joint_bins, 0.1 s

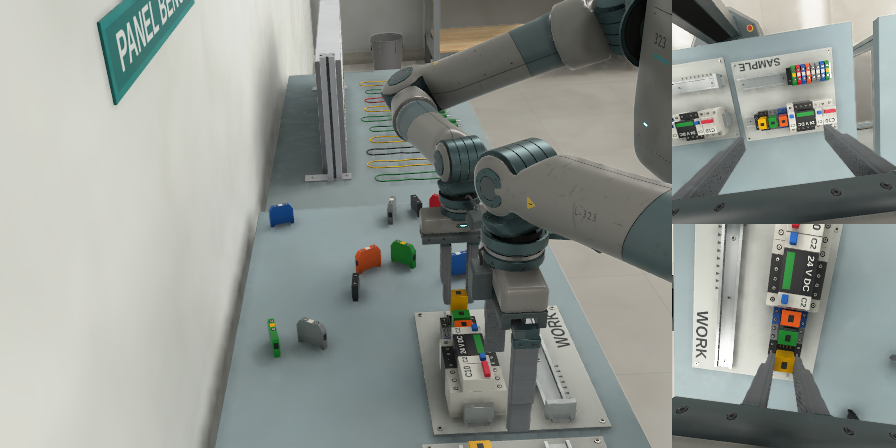R joints 61 37 -88 131 -118 94 13, 404 -132 89, 0 -1 -100, 98 -17 0, 28. L joints 96 56 -100 127 89 -84 60, 483 275 247, 0 0 -100, 17 98 0, 128. Torso joints 855. Base. Camera 766 928 834, -13 -87 -47, -98 18 -6

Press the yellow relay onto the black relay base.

128 128 128 128 128 128 128 0 128 128 128 128 128 128 128 255 128 128 128 128
